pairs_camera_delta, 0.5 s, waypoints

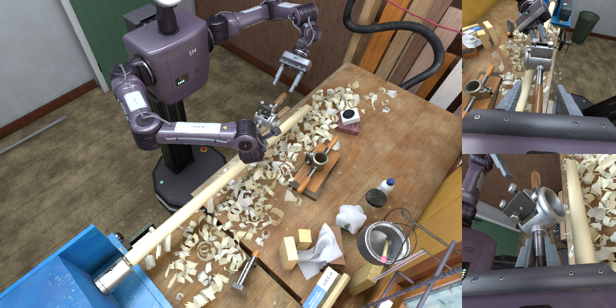R 90 -98 1077, 13 -44 89, 60 74 28, 19. L 202 -261 1115, -46 88 11, -82 -47 33, 60. Camera 1065, 0 -58 -81

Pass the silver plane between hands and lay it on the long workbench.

R: position x=-3 y=+7 z=-10 rotation rx=+0.4 ry=+0.0 rz=-0.9 grip=-19 | L: position x=+0 y=+1 z=+2
